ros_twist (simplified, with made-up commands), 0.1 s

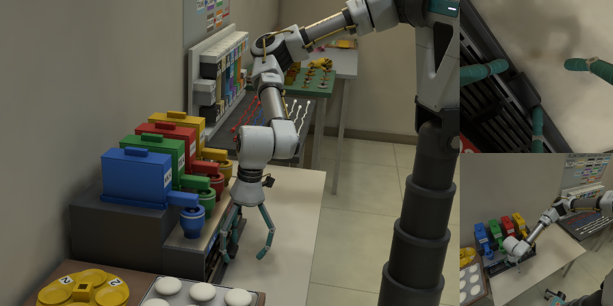R 496 -5 30, 6 -3 -100, -8 100 -3, 83, tips 0 -48 199, 42 24 200, -40 25 200. Base. Camera 765 1079 742, -20 -91 -37, -98 20 3

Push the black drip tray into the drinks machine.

twist: {linear: {x: -0.003, y: 0.000, z: 0.001}, angular: {x: 0.00, y: 0.00, z: 0.00}}
gripper: {position: 0.087}
thumb: {thumb_x: 0.000, thumb_y: 0.000, thumb_z: 0.000}
index: {index_x: 0.000, index_y: 0.000, index_z: 0.000}
middle: {middle_x: -0.011, middle_y: -0.005, middle_z: -0.005}
cmd_vel: {linear: {x: 0.000, y: 0.000}, angular: {z: 0.00}}
